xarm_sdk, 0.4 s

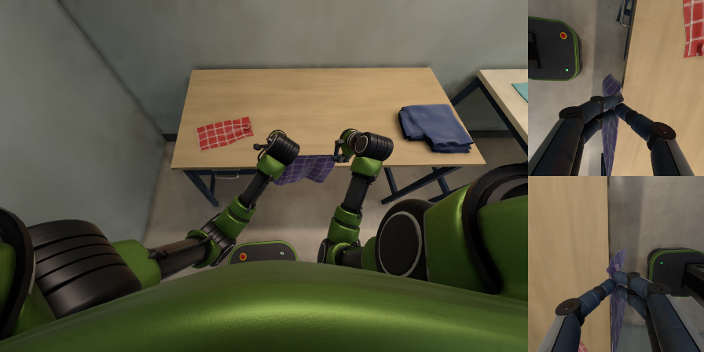R 470 -332 999, 14 0 -99, -99 -4 -14, 0, tips 0 -9 146, 12 5 147, -12 5 147. L 482 -83 1000, 14 -1 -99, 99 -2 14, 0, tips 0 7 145, 12 -6 146, -12 -6 146. Base. Camera 93 -6 1661, 42 -3 -91, -8 -100 0
right.set_servo_cartesian([469.5, -332.1, 999.2, -172.1, -0.1, -87.9])
right.set_gripper_position(0)
right.move_thumb(0.0, -8.5, 145.6)
right.move_index(11.5, 5.2, 146.7)
right.move_middle(-11.5, 4.8, 147.3)
left.set_servo_cartesian([482.0, -82.8, 1000.1, 172.0, 0.2, 88.6])
left.set_gripper_position(0)
left.move_thumb(0.0, 6.7, 144.7)
left.move_index(11.5, -6.1, 145.7)
left.move_middle(-11.5, -6.4, 146.2)
base.move(0.0, 0.0, 0.0)

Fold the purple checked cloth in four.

right.set_servo_cartesian([525.0, -335.7, 963.3, -171.8, -0.3, -87.9])
right.move_thumb(0.0, 4.1, 139.8)
right.move_index(11.5, -3.6, 142.7)
right.move_middle(-11.5, -6.7, 142.2)
left.set_servo_cartesian([537.8, -85.2, 963.1, 171.8, 0.4, 88.6])
left.set_gripper_position(4)
left.move_thumb(0.0, -4.1, 139.5)
left.move_index(11.5, 1.8, 142.3)
left.move_middle(-11.5, 2.2, 142.5)
base.move(0.2, 0.2, 0.0)
